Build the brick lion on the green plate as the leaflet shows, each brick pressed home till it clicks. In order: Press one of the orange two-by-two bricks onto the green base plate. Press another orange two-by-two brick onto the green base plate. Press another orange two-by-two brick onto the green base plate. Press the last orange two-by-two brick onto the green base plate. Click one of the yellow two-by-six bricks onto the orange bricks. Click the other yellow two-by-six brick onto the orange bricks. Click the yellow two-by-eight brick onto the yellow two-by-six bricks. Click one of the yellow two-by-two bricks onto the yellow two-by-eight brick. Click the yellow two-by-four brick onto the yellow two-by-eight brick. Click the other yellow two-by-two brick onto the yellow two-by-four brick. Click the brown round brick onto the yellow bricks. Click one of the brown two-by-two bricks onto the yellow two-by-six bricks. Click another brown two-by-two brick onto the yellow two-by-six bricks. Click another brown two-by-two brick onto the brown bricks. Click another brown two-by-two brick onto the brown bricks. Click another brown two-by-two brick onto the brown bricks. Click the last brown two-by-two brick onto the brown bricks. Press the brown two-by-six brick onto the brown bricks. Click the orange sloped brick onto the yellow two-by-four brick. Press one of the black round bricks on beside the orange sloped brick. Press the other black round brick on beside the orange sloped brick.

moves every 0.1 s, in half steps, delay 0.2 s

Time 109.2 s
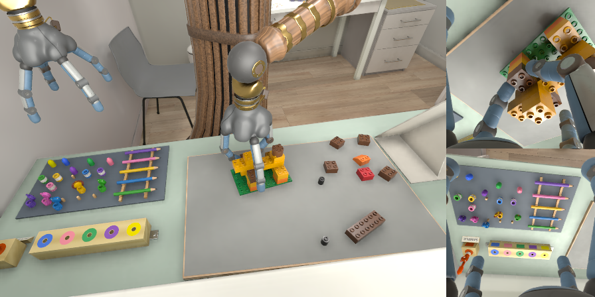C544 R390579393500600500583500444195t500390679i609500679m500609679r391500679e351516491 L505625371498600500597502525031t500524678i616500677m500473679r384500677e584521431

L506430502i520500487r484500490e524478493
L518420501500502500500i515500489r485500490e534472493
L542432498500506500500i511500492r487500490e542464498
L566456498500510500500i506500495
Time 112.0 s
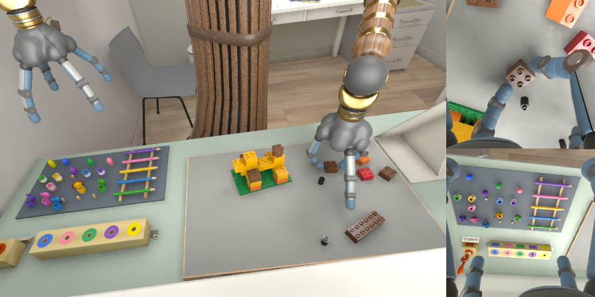C544 R389579394500600500583500444195t500390679i609500679m500609679r391500679e351516491 L567636367500600501600500496040t500530678i643500660m500470679r354500658e598513451

Lt500496500m500505500
L498494502t500496501m500505500
L496476502t500496501m500505500
L488458500t500501500m500501500
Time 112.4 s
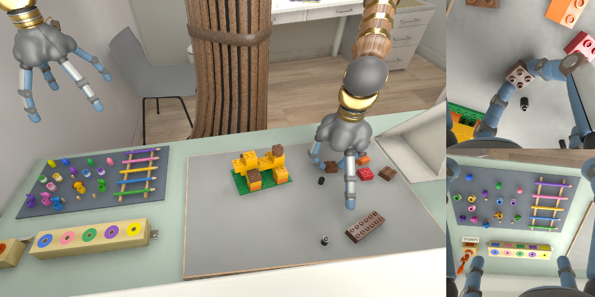C544 R390579394500600500583500444195t500390679i609500679m500609679r391500679e351516491 L566636367500600501600500496030t500525679i643500660m500476679r354500658e598513452

L464442493500494500500t500491494i501500499m500515492r503500503
L439434486500490500500t500481488i498500502m500528482r507500506
L421438481500488500500t500474483i494500505m500536474
L413446479500486500500t500475485i492500506r508500506
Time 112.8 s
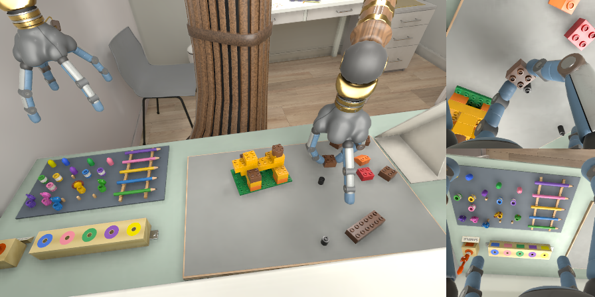C544 R390579394500600500583500444195t500390679i609500679m500609679r391500679e351516491 L559625365500600500600500500026t500524678i642500661m500478678r356500660e599512452

L409450479500486500500i491500507m500535476r508500506
L407452479500486500500i493500505r508500506
L409454477500486500500i493500505r508500505
L409454479500486500500i496500503r508500505
